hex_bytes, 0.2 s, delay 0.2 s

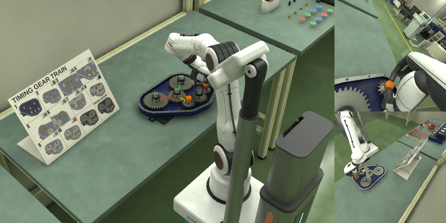R 175 1264 1565, 2 100 -1, 99 -2 12, 9, tips 24 45 154, 26 85 156, 9 64 89, -15 60 80, -31 59 73. Base. Camera 1322, 0 67 74, 100 0 0

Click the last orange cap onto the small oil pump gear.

7FF7F782F800800800FFF800800800800800800800800800800800800800800800800800800
